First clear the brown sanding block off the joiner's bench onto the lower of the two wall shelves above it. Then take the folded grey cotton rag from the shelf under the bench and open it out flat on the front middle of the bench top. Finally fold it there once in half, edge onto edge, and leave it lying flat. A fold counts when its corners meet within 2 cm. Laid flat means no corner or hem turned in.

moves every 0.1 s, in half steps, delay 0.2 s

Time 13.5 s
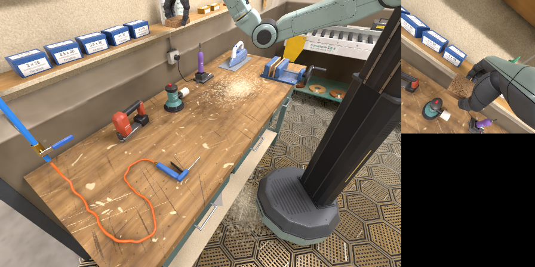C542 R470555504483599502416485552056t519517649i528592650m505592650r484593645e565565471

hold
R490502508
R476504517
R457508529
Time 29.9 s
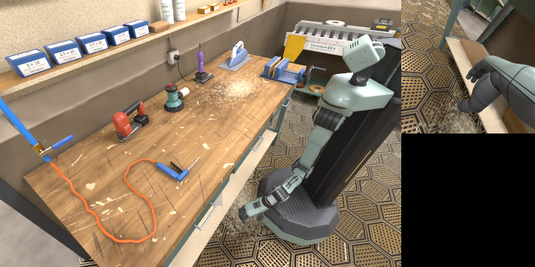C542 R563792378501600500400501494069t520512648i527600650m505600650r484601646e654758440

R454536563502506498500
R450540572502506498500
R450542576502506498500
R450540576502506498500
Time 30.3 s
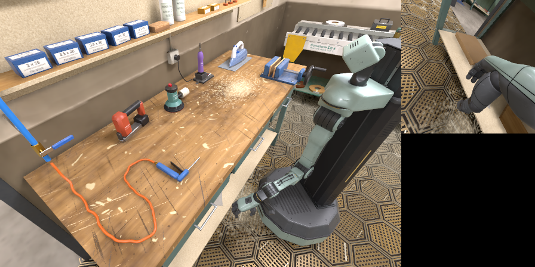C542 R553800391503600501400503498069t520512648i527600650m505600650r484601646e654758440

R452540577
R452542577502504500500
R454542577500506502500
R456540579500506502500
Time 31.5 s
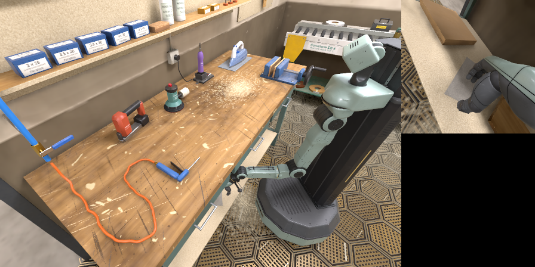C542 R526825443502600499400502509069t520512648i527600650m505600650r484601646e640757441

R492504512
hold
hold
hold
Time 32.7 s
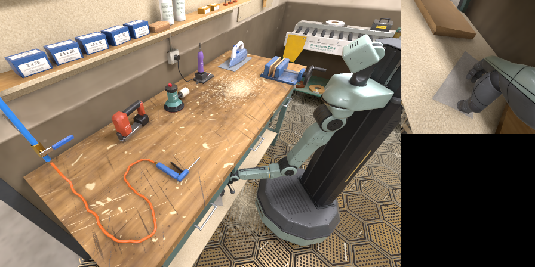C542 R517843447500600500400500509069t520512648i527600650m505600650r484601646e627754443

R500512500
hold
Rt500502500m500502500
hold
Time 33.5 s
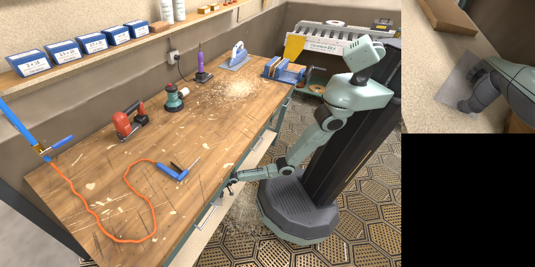C542 R516846447500600500400500509065t519512648i527597650m505596649r484597646e625753443

Ri500495500m500496500r500495500
Rt501504500i500495500m500496500r500496500
Rt501503500
Rt501504500
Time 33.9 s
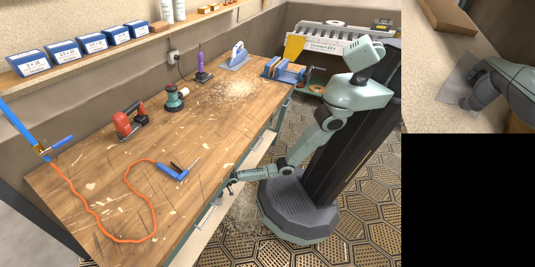C542 R516846447500600500400500509052t519520648i527591650m505590649r484590646e625753443

hold
Ri500497500r500497500
Rt501508499i500495499m500499500r500494500
Rt501511499i500493499m500497500
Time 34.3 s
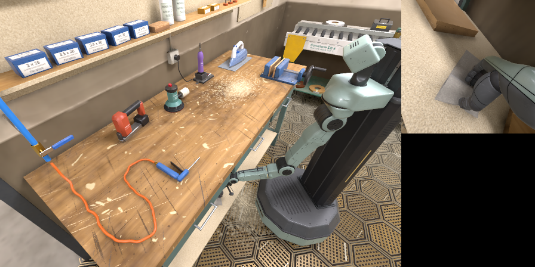C542 R516846447500600500400500509049t519520649i527589650m505588649r484588646e625753443

Rt501511499r500496500
Rt501509499i500495500m500497500r500497500
Rt501507500i500496500m500497500r500497500
Rt501506500i500496500m500497500r500497500
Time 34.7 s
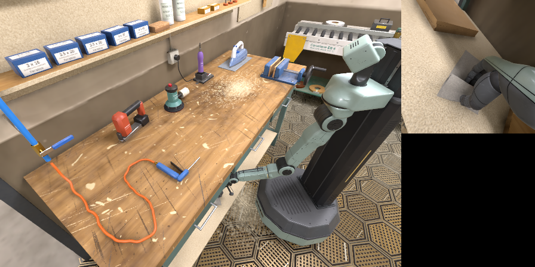C542 R516846447500600500400500509033t519530647i527582649m505584649r484581646e625753443

Rt501505499i500495499m500496499r500497500
Rt501506499i500495499m500496500r500496500
hold
Ri500497500m500498500
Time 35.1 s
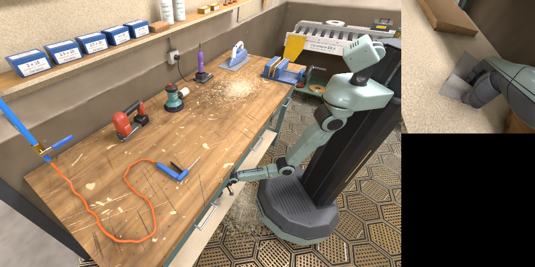C542 R516846447500600500400500509025t520534647i527577649m505580649r484578646e625753443

Rt500504500i500497500m500498500r500498500
Rt500505500m500497500r500498500
R504506500i500497500r500497500
R504502500t501506499i500497500m500497500r500497500
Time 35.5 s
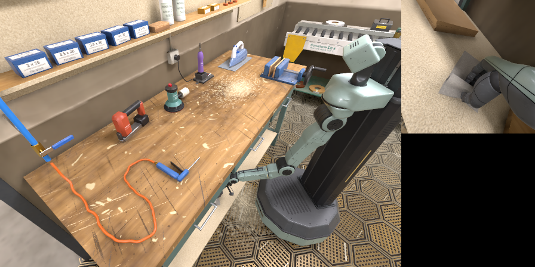C542 R516846447500600500400500509021t520536647i527574649m505577649r484575646e625753443

R502500500i500497500m500497500r500497500
R502500500t500505499i500496499m500497500r500497500
R502498500i500496499
R502496500t500503499i500496499m500498499r500498500
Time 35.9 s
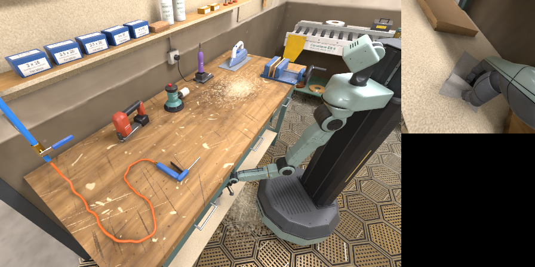C542 R517846447500600500400500509012t520542647i527572649m505573649r484571646e625754443

R500494500t500503500m500498500
R500492500r500498500
R498482500i500497500
R496472500t500504499i500496500m500498500r500498500
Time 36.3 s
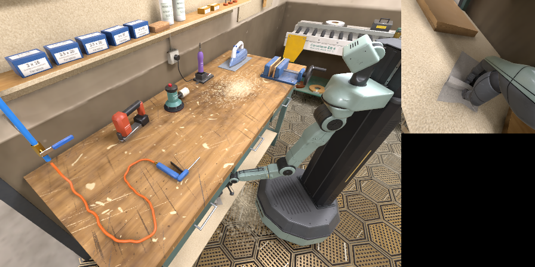C542 R517844447500600500400500509009t520543647i527570649m505571649r484569646e626754443

R494458500r500498500
R492444500t501505499i500496499m500497500r500498500
R492438500i500496499
R494440500t501505499i500495499r500498500
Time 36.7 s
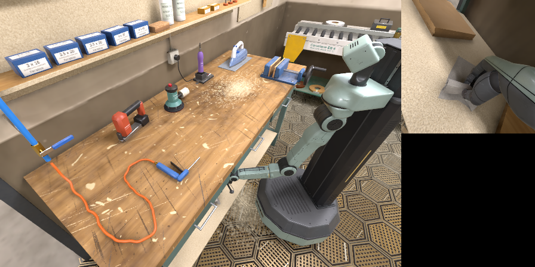C542 R515835448500600500400499509007t520543647i527569649m505570649r484567646e629754443

R494454500m500498499
R494468502t500506498m500497499
R496484502i499495498r500499500
Rt501506499
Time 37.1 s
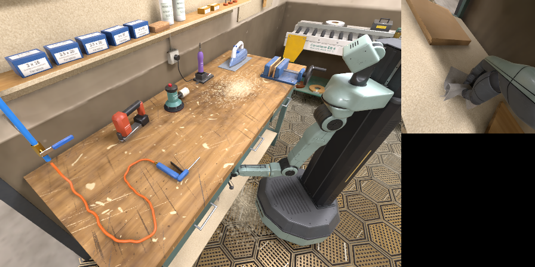C542 R514824448500600500400500509005t519544647i527568650m505568649r484565646e630755442

R500500500
hold
Ri500495499r500499500
Rt501506498m500498500
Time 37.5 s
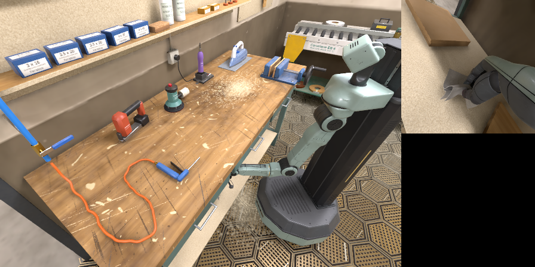C542 R514824448500600500400500509004t519545647i527568649m505567649r484564646e630755442

hold
Ri500494498r500499500
Rt502507498
hold
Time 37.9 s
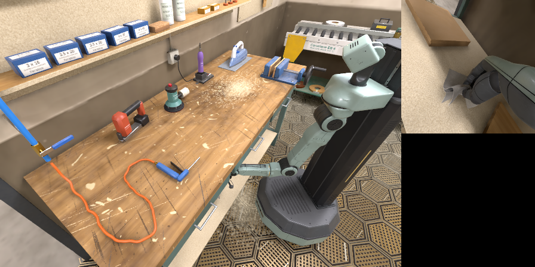C542 R514824448500600500400500509003t519545647i527567650m505566649r484563646e630755442

hold
hold
hold
hold
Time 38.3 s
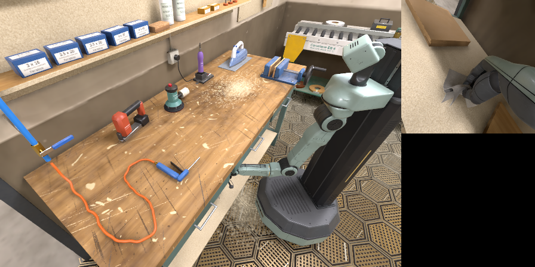C542 R514824448500600500400500509002t519545647i527567650m505566649r484563646e630755442

hold
hold
hold
R504488498
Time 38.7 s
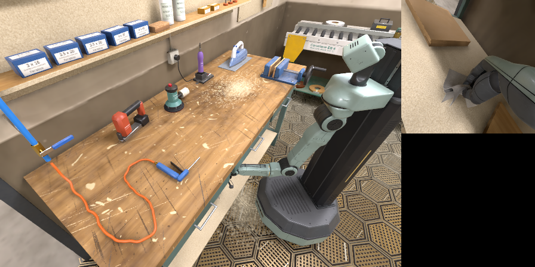C542 R514824448500600500400500509002t519545647i527567650m505566649r484563646e630755442

R510472498500500504500
R520448499500500508500
R528428499500500510500
R530412497500500510500
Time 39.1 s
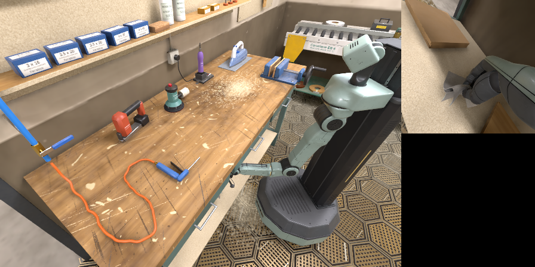C542 R516818448497600500401497509002t519545647i527567650m505566649r484563646e634756442

R534410493500500512500
R533436475500498512500
R531470451500494510500
R526504429500492504500
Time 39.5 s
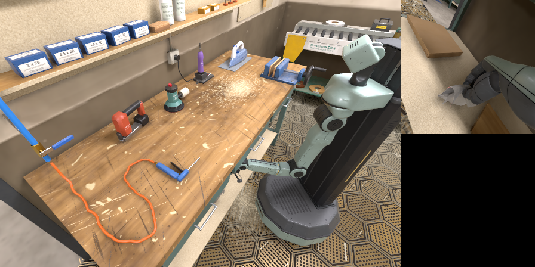C542 R523800445487599501401487509002t519545647i527567650m505566649r484563646e646757441

R527528415498492500500
R533526407498490498500
R541510407498490496500
R547492411500492494500
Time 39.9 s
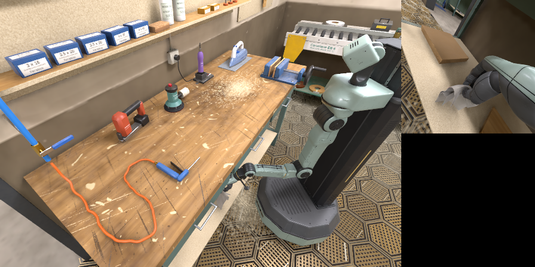C542 R529803427486599500401486503002t519545647i527567650m505566649r484563646e653758440

R551480412500492492500
R554468418500494490500
R556460422500496490500
R556456426500496490500
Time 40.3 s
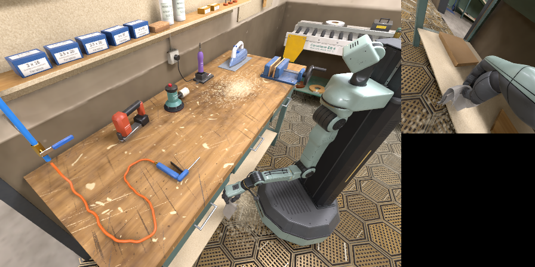C542 R542798406491600500400491497002t519545647i527567650m505566649r484563646e656758441

R558452428500498490500
R560452428500498490500
R560454428500498492500
R554460430500498494500
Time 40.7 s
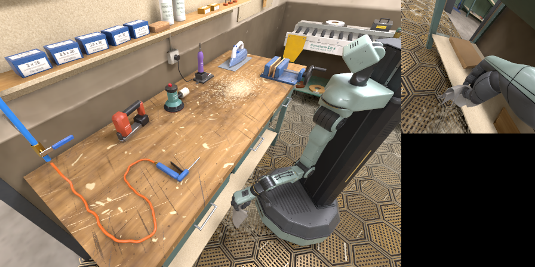C542 R555788389497600500400497495002t519545647i527567650m505566649r484563646e655758441

R546470437500498494500
R535480453
R521488469
R508494486498498498500
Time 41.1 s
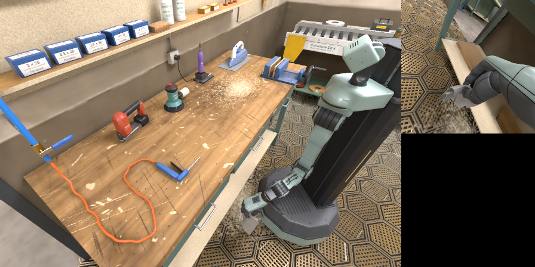C542 R563783378499600501400499495002t519545647i527567650m505566649r484563646e652758439

R502498496
R500500500
R500500500500500498500
hold
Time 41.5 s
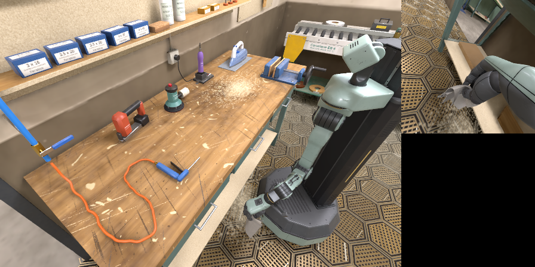C542 R564782376500600500400500494002t519545647i527567650m505566649r484563646e651758438

hold
hold
R500500500
R500498500
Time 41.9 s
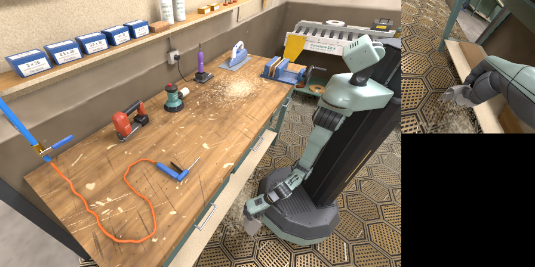C542 R564782376500600500400500494002t519545647i527567650m505566649r484563646e651757438

R500494500e500494500
R500486500e500486500
R500478500e500478500
R500472500e500472500
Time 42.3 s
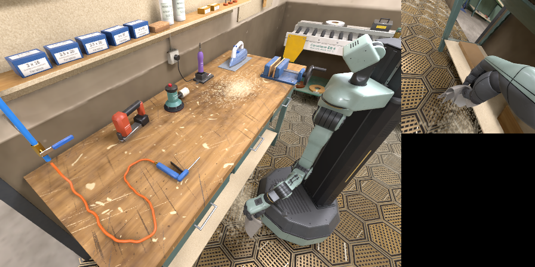C542 R564780376500600500400500494002t519545647i527567650m505566649r484563646e651756438

R500468500e502466502
R500462500e502462502
R500456500e500460500
R500452500e498460498
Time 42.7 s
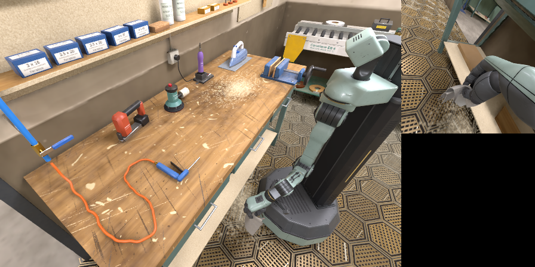C542 R564773376500600500400500494002t519545647i527567650m505566649r484563646e651749438

R500452500e498460498
R500454500e498460498
R500460500e500460500
R500460500e500460500
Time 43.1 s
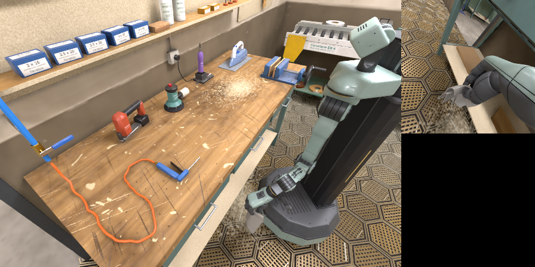C542 R564761376500600500400500494002t519545647i527567650m505566649r484563646e651740437

R500458500e500460500
R500460500e500460500
R500462500e500460500
R500462500e502460502
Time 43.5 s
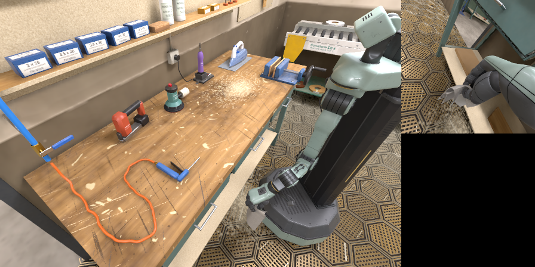C542 R564753376500600500400500494002t519545647i527567650m505566649r484563646e651731437

R500460500e500458500
R500458500e500458500
R500458500e500458500
R500456500e500458500
